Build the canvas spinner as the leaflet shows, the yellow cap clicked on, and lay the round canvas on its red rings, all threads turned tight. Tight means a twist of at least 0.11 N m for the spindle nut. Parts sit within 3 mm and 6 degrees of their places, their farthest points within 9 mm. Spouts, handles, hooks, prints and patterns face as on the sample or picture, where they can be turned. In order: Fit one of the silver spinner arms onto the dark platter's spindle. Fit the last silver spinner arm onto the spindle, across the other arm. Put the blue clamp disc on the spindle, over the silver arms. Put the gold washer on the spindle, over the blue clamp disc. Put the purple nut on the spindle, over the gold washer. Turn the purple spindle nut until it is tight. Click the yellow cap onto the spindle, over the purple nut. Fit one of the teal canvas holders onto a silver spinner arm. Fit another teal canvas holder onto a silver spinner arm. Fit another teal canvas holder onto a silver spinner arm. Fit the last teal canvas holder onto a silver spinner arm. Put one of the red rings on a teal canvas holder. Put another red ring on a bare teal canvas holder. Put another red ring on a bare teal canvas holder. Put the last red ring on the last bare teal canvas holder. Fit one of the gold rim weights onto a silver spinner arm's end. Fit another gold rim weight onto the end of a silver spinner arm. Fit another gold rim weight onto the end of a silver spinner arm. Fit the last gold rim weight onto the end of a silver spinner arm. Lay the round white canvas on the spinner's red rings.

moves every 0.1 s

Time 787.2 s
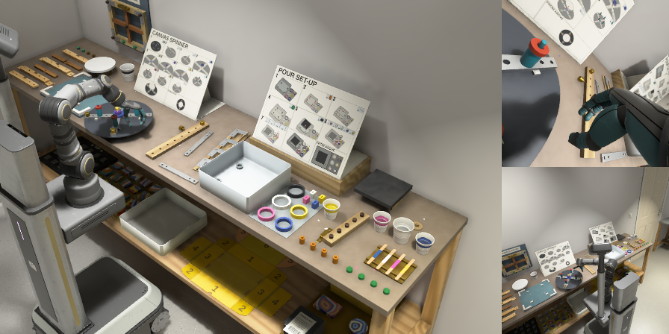C537 R370824746505598484595501533030t512518605i520561605m505561605e323760671

R552509516489483495500
R551509521490483495500
R549509525490482494500
R548509529491482493500
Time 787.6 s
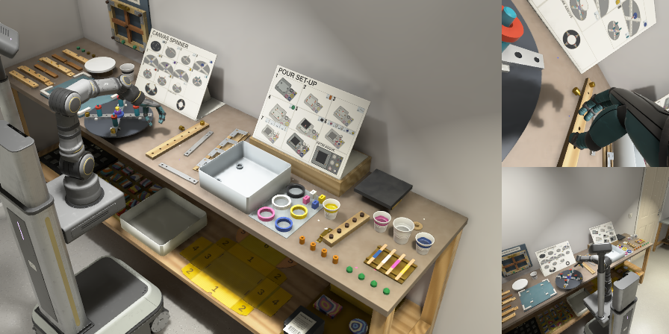C537 R391827754517594471584501555030t512518605i520561605m505561605e329759684

R546510532491482492500
R543513534492483492500
R539517533493484493500
R529520525495488495500
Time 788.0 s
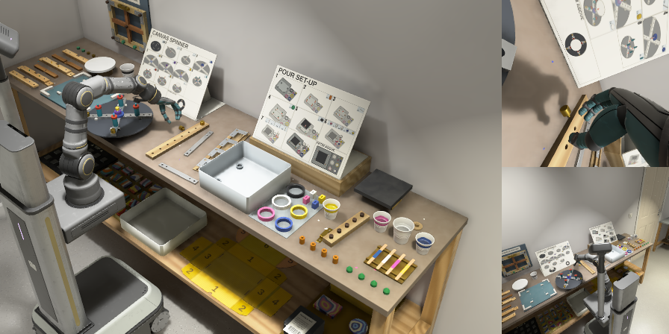C537 R406830764531589466572501569030t512518605i520561605m505561605e336763698

R518520515498492497500
R508514507500496498500
hold
hold
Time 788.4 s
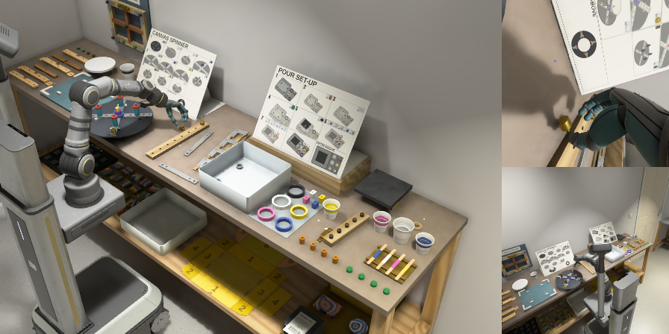C537 R413837769538586467565501576030t512518605i520561605m505561605e339765704

R500500500500500500500
hold
R500501500
R500507500
R499514500501500500500
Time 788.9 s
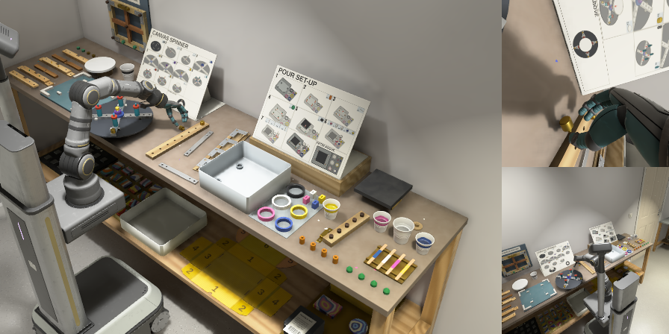C537 R412837769538586467565501576030t512518605i520561605m505561605e339765704

R500518500
R500516500
R500510500
hold
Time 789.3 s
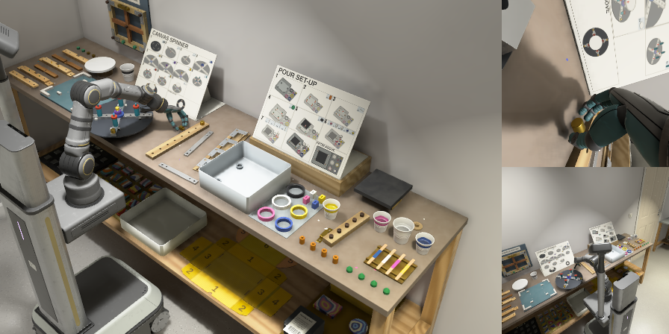C537 R412843770538587467565500576030t512518605i520561605m505561605e339766706

hold
Rt500503500i500499500m500498500
Rt500506500i500496500m500495500
R501500500
Rt500505500i500496500m500495500
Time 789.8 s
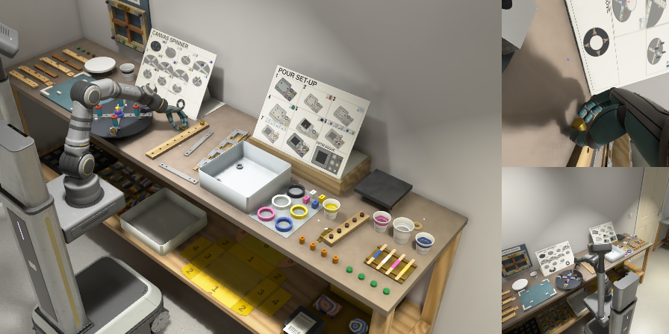C537 R412843770538587467565500576022t512523605i520558605m505557605e339766706

Rt500504500i500496500m500495500
Rt500504500i500496500m500495500
Rt501500500i500496500m500499500
Ri500496500m500501500
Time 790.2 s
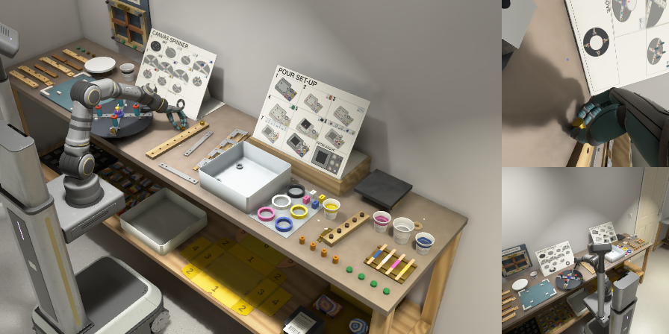C537 R412843770538587467565500576016t513525605i520554605m505553606e339766706

Rt500506499i499499500m500497499
Rt500512497i499497499m500494498
Rt501516495i499495498m500493497
hold
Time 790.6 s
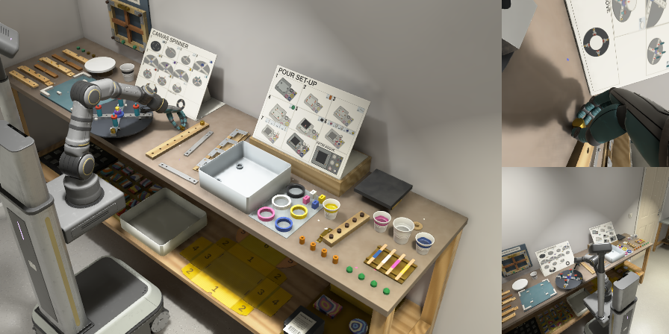C537 R412843770538587467565500576014t512526605i520554605m505553605e339766706

Ri499493498m499492497
hold
hold
hold
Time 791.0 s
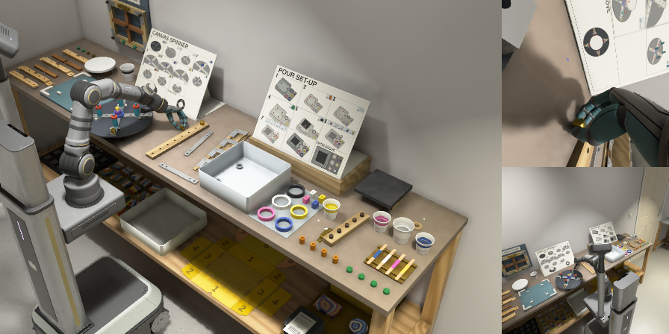C537 R412843770538587467565500576012t513528604i520552605m505553605e339766706

hold
R501500499t501511497i499496499m500493498
Rt500509498i499497499m500494498
hold
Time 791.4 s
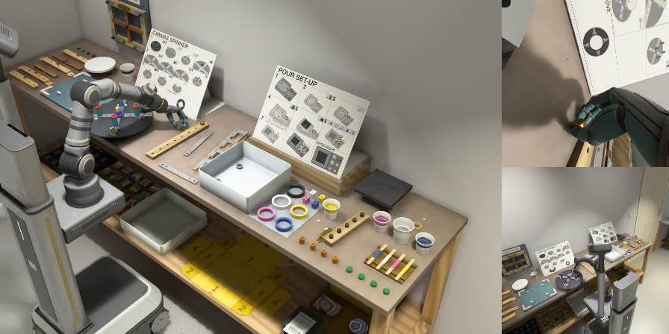C537 R412843770538587467565500576013t513527605i520553605m505553606e339766706

R501500499
Rt500509497
hold
R501499499
R500487500
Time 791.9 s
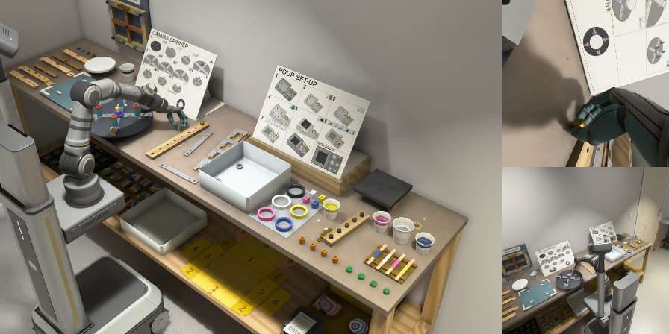C537 R412843769538587467565500576013t513527604i520553605m505553606e339766706

R499472500501499502500
R495464501505498506500
R491465501509497511500
R488474502512496515500t499510497i500496499m501493497
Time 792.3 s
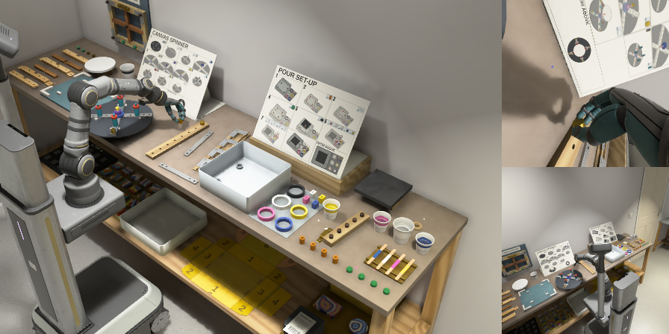C537 R411834770534589471564500577013t513527604i520553605m505553606e338764700

R487483502513495517500t499511497i500495499
R487491503513495517500t500513496i499494498m500492496
R487495503513495517500
R487496503513495517500
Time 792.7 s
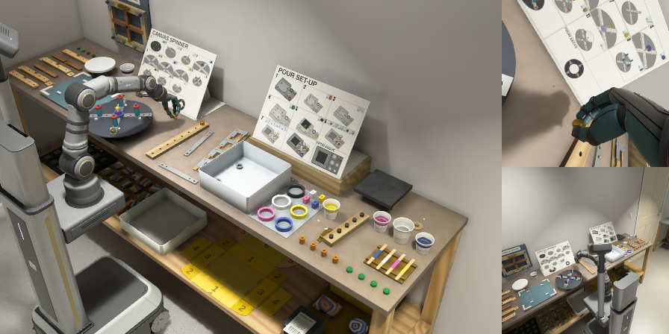C537 R405829771516598487559501580012t513527604i520552605m505552605e338762694

R487496503513495517500m500491497
R487497503513495518500
R487497503512495518500
R487497503512495519500i500498500m499491496
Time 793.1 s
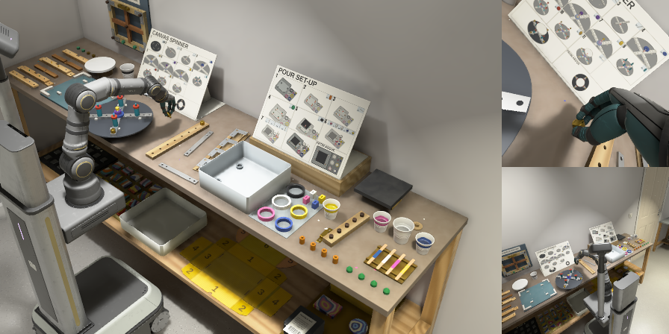C537 R400827772494600503554500584011t513528604i520550604m506552606e339762692

R487497503511494519500
R487498503511494519500
R488498504511495519500
R487497504511495519500
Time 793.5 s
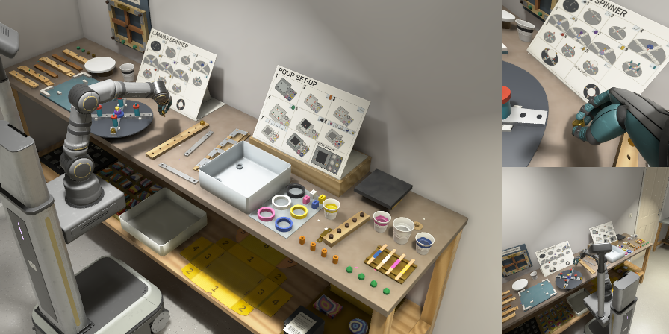C537 R393826774468593516547501588010t513528604i520550605m505552606e342762692

R487498504510495519500
R487498503509495519500
R487499504509495519500
R488498504509495519500
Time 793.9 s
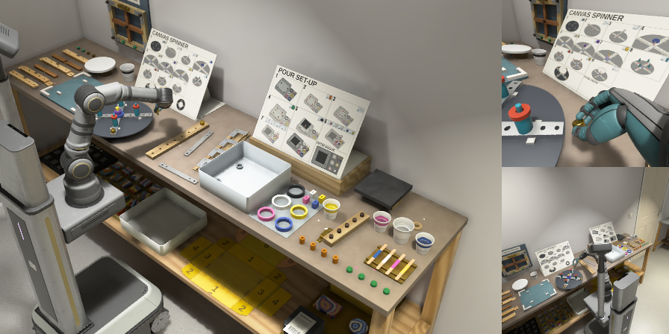C537 R387825776445580524541501591010t513528604i520550605m505552606e347764693

R487499504509495519500
R487500503508495519500t498512496
R488501503508496519500
R491503503506497515500
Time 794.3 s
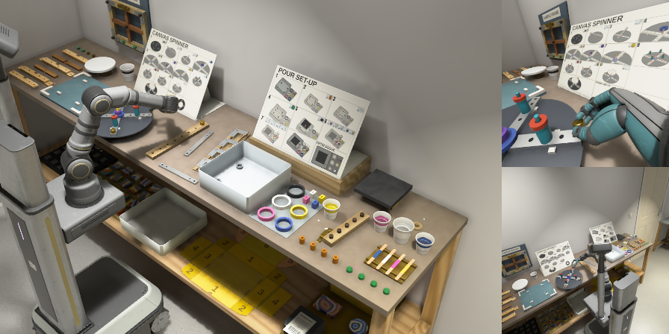C537 R382825777426562527535500594010t512528604i520550605m505553606e352767695

R493505502504497511500
R496504501502498506500
hold
hold
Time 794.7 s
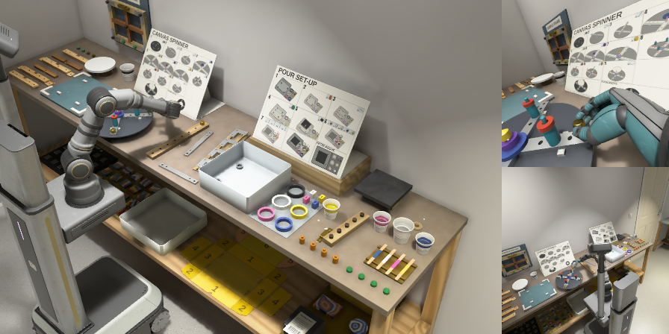C537 R380826778420553528533500594010t512529604i520550605m505553606e355768696

Rm500490495
hold
R500500500
R500501501501501499500
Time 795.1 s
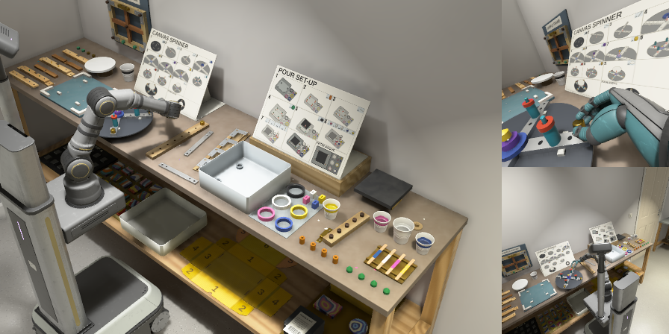C537 R380826778420553528533500594010t512528604i520550605m505553606e355768696

R499502502502501498500
R500503501
R500504499501501499500
R501504499
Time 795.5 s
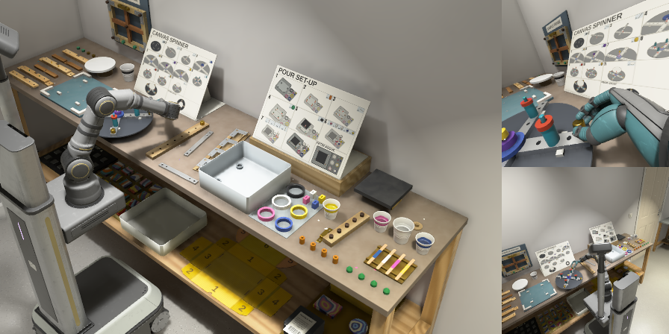C537 R380827778421554529534498594010t512528604i520550605m505553606e355768696

R500504501
R500504502
R500504501
R501504500
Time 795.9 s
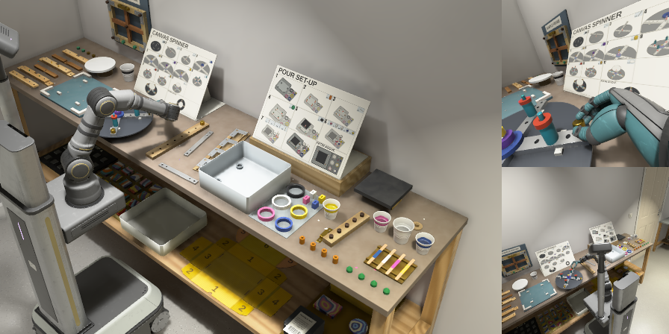C537 R379828778421554530534498594010t513529604i520550605m505553605e355768696

R500505499
R500505499
hold
Rt495509497i499496498m500489495
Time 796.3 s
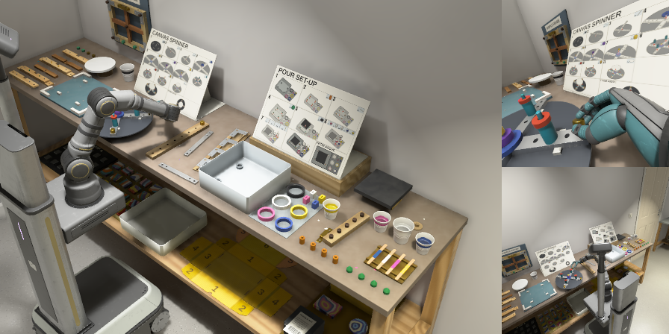C537 R380829778421554530534497594010t515530604i520552605m505553606e356769696

hold
hold
Rt497505498i499497499m500494497
Rt500501500i500500501m500499500
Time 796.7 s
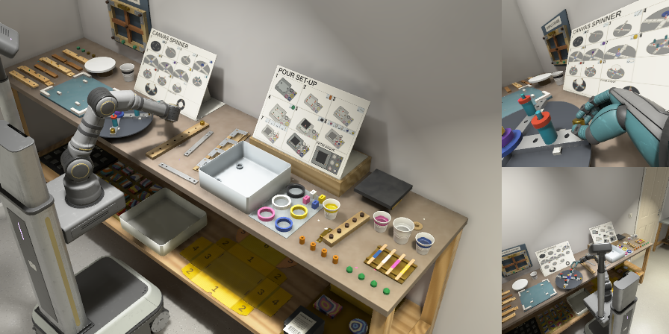C537 R380829778421554530534497594010t515530604i520552605m505553605e356769696

Rt500499500i500501500m500501500
Rt499498500i500501500m500501500
Rt499498500i500501500m500502500
Rt499497500i500502500m500502500
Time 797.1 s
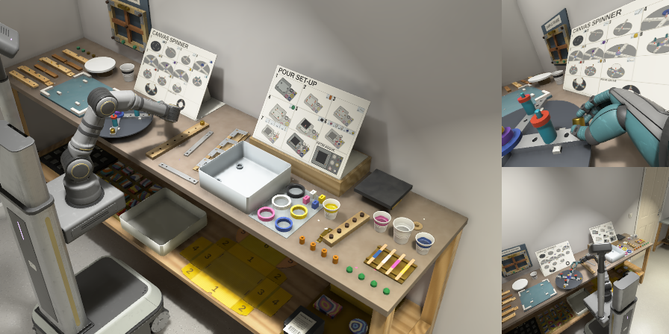C537 R380830778421554530534498594014t516528604i521554605m505556606e356769696

Rt499493500i499505499m500504499
Rt498494500i499505499m500504499
Rt498495500i499504500
Ri499501500m500500501
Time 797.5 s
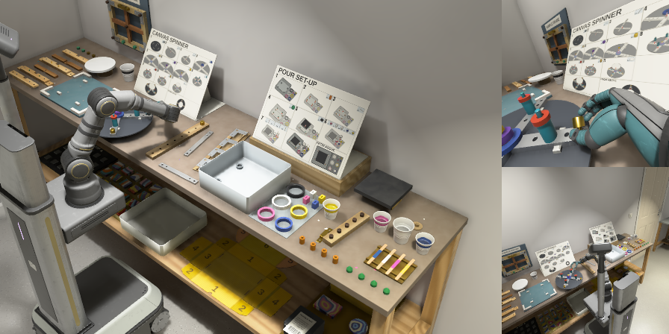C537 R379830778421554530534498594025t514522604i520560605m505560605e356769696

Ri500499500m500499500
Ri500498500
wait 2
R501499501
R502499502
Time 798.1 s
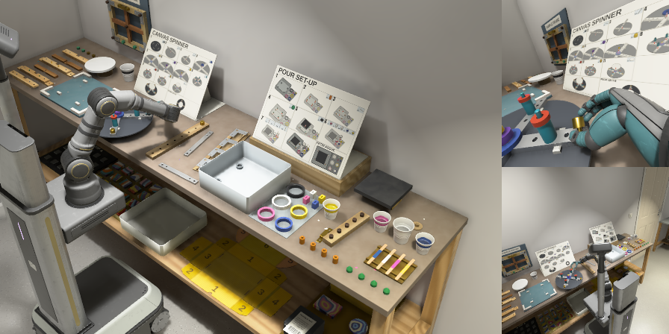C537 R380829778421554530534498594026t513520604i520559605m505559605e356769696

R502499502
hold
hold
hold
R507494499499500498500
